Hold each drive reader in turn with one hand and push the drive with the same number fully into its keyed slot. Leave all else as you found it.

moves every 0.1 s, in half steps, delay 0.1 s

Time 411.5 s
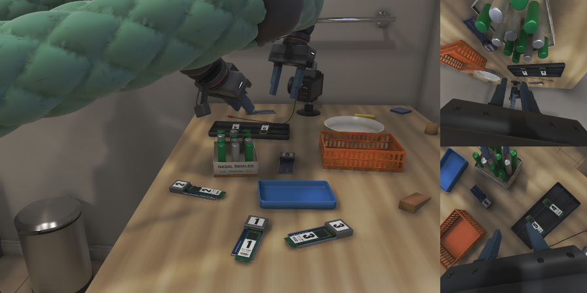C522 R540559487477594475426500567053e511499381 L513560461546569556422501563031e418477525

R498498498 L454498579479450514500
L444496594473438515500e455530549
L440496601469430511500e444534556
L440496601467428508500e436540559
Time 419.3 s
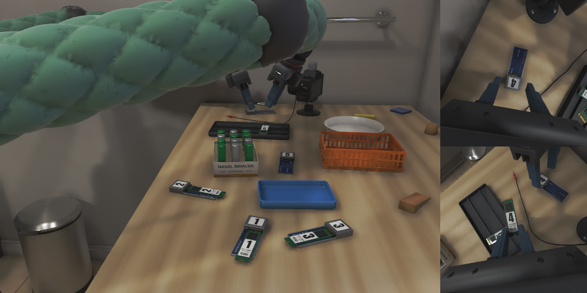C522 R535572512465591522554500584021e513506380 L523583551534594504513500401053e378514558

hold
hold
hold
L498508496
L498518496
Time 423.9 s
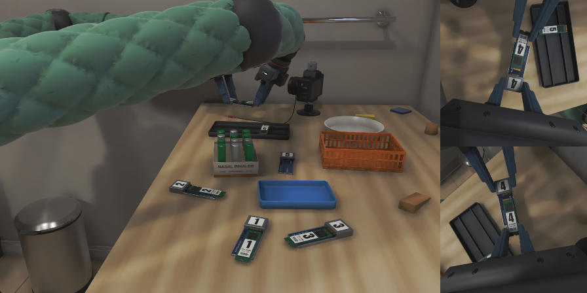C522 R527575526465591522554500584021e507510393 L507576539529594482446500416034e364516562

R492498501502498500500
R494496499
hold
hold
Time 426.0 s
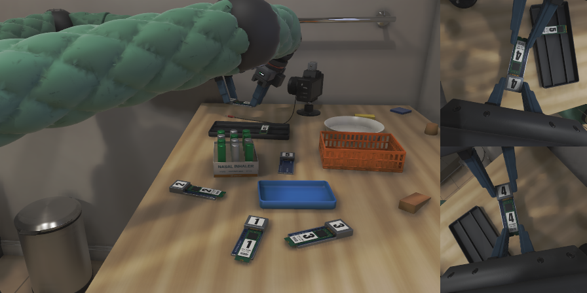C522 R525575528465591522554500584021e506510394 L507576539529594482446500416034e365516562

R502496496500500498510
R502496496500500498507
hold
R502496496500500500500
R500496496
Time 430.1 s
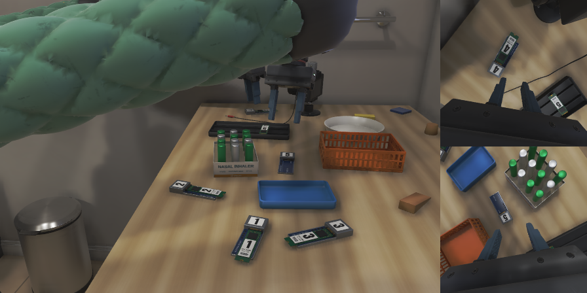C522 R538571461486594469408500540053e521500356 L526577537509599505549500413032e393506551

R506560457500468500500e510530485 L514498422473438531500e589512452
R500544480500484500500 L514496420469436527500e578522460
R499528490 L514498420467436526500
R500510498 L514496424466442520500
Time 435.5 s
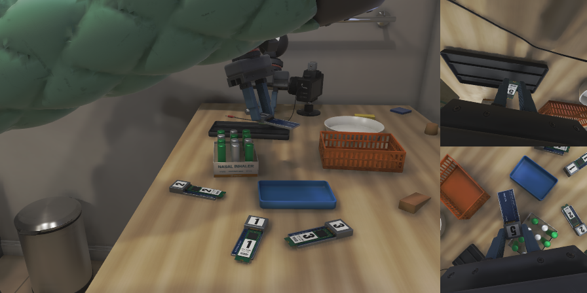C522 R520561445529594482446500416034e522488330 L531574503487591460595500470021e413510540

R457498476498422500500e505512455 L497406376502560500500
R457498478498422502500e507516449 L496414364502564502500
R460498480500424502500e505518449 L495432358500566502500
R464496482500436500500 L494458364500564500500
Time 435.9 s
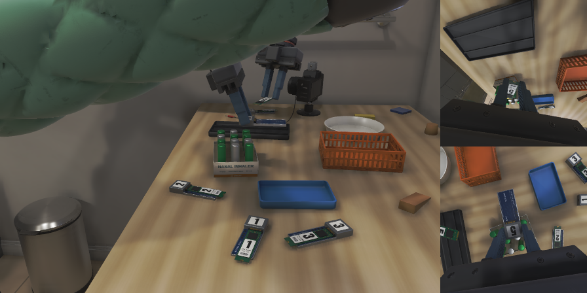C522 R512561441534594499500500400034e522489319 L531556477472591470574501433021e426501528

R470498487500452500500 L492482370500564500500e576498424
R481498492500468500500 L494498384500556500500e567502429
R492498497 L495518418500540500500
R496496500500496500500 L495532450500524500500
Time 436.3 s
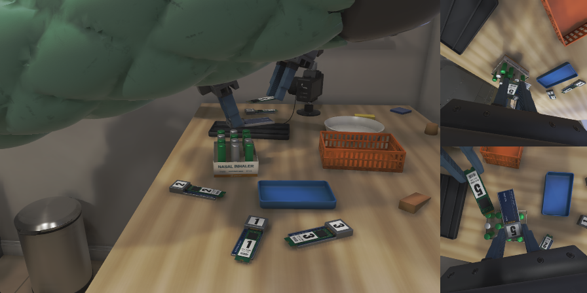C522 R507561438533594511531500405034e522491313 L530553451462591484539501408021e438500516

L496532480500512500500
L497524494
hold
L496502500
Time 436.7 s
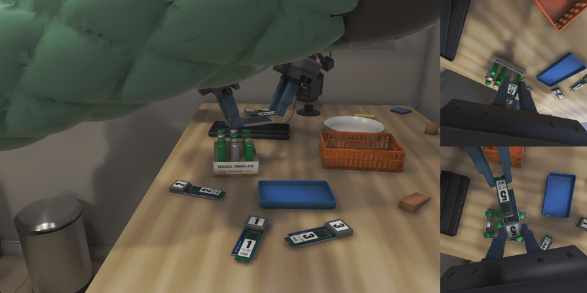C522 R507561438533594511532500405034e522491313 L530560447460591488531501405021e440503514

hold
R496498500
hold
hold
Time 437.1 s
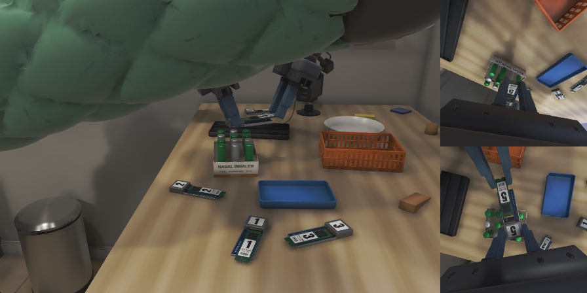C522 R507561438533594511531500405034e522491313 L530560446461591488531501405021e440503514

R496496502 L498496502
R496496504 L496496504
L496498504
R496498502
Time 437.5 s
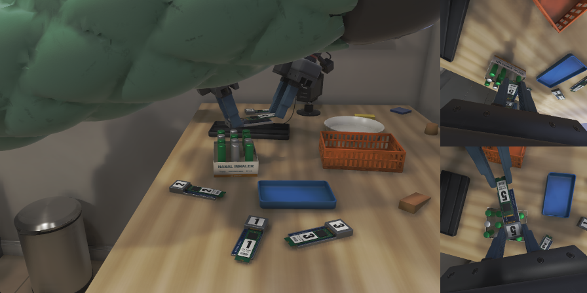C522 R506561438533594511532500405034e522491313 L530560447461591488531501405021e440503514

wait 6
R498496500
hold
hold
R498496500
hold
hold
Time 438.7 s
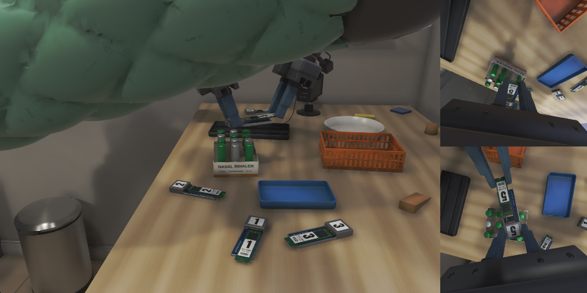C522 R507561438533594511532500405034e522491313 L530560447461591488531501405021e440503515

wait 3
L494498499498500498500
L490500497
L490500497
L492500497
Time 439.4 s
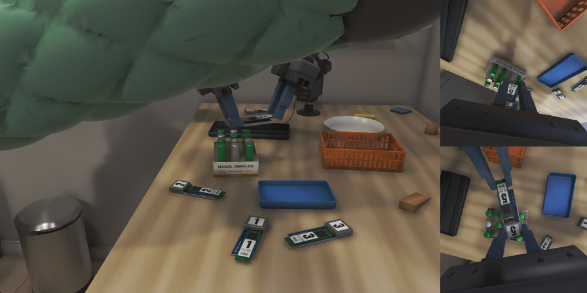C522 R506561438533594511532500405034e522491313 L528561447461591487532500405021e439504516

L494498499
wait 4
L496496498
hold
hold
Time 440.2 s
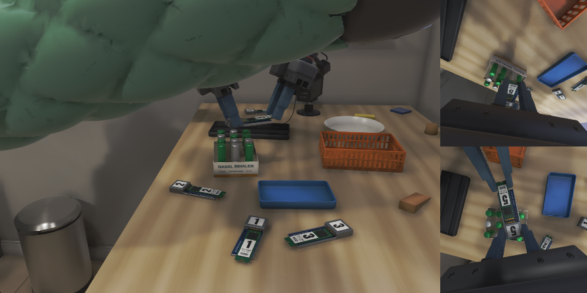C522 R506561438533594511532500405034e522491313 L528561446461591487531500405021e439503516

hold
L494498499
L490498497
L487498495
L485496496
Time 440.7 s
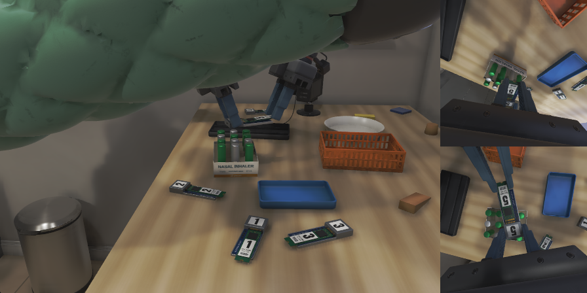C522 R506561438532594510532500405034e522491313 L528561446461591487531500405021e439504516

L483496496
L481498494e500504500
L479498494
L479498494
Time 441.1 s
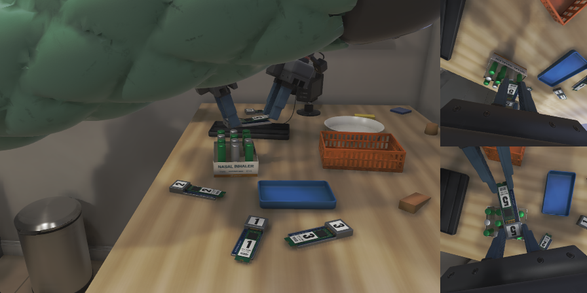C522 R505561438532594510532499405034e522491313 L526561445463592488531500405021e437502517

L483500496
hold
L494500497
L502500500
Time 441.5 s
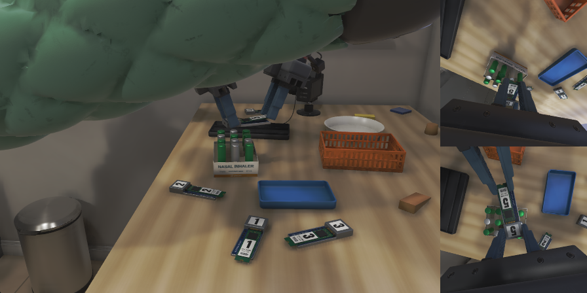C522 R505561438531594510532499405034e522491313 L525560445463592488532500405021e437502517

L504500502
L504500504
L502498502
hold
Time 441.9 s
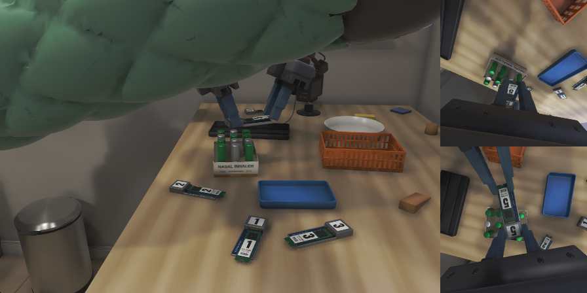C522 R507561438533594510531500405034e522491313 L527561446461591487531500405021e438503516

hold
L498496502500498498510
L500496502500498498507
hold
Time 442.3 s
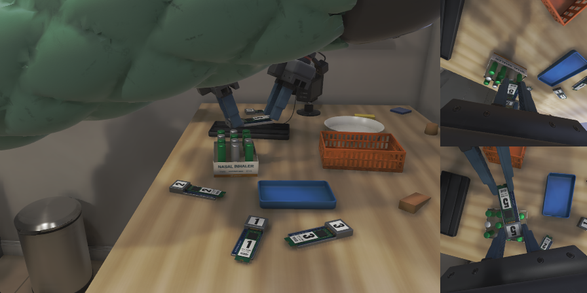C522 R507561438533594511531500405034e522491313 L527561446461591487532500405026e438503516

L498498500
hold
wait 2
L498484500
L498468502500500500504
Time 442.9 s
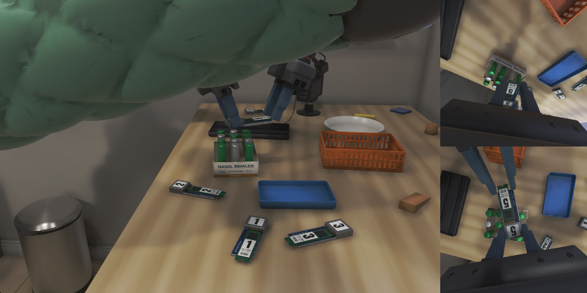C522 R506561438533594511532500405034e522491313 L527561446462591487532500405028e438503516

L497452514500494500500
R498496500500502500500 L495450533500484500500e487486509
R500496504500508500500 L495462565500466500500e471492529
R507496507500520500500 L496478595500452500500e457504547
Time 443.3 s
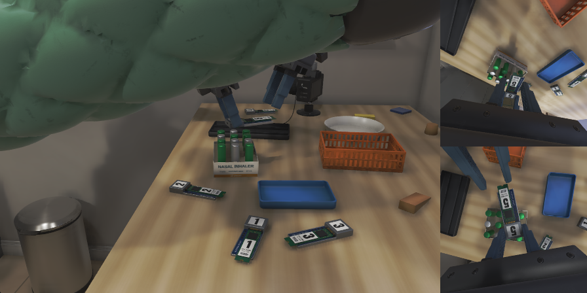C522 R507561438533594510531500405034e522491313 L527553449462591485537500407032e436500518

R519498512500540500500 L496492617498440502500e446516558
R530498517500558500500 L497496621498436502500e444516556
R536498518500570498500 L497498627498434500500e440516557
R538496520500576498500 L497496623498436500500e441514550
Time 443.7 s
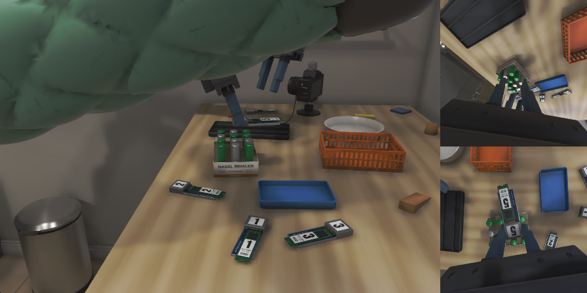C522 R512561441534594499498500400034e522489322 L527551474472591469575500433032e420499533

R540496520500578498500 L496496615500438500500
R540496518500578500500 L495496603500444500500
R542496518500580500500e498508561 L496496577500458500500
R542498518500578498500 L499496544500476500500
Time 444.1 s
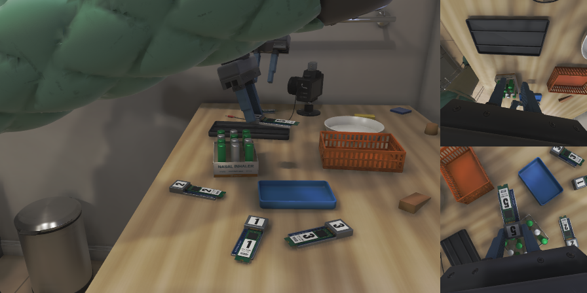C522 R520561445528594481445499417034e521489333 L526551498487590459595500470032e407501543

R542504518500578498500 L500496518500488500500
R542514516502578498500
R542530518502578500500
R542548518500578500500
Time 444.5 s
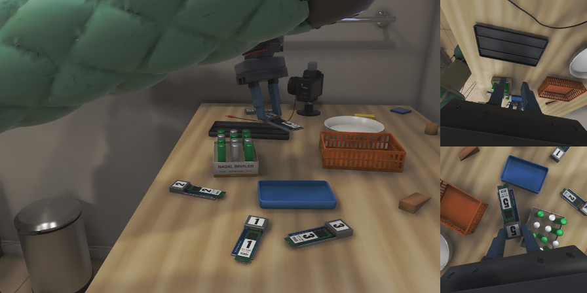C522 R528563449516594469411500454034e521491341 L526551502491590458598500478032e405501544

R538568516500572500500e507560550
R534578515500564498500e506562542
R525580509500550498500e506560536
R515568506502532498500
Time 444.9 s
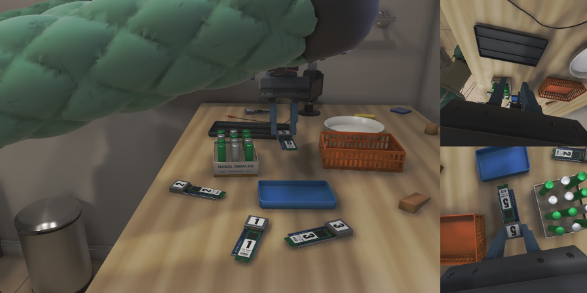C522 R537578454496594465401500510034e523503349 L526551502491590458598500478032e405501544

R506546501502514500500
R500528498
R500510498
R500500498500500500519
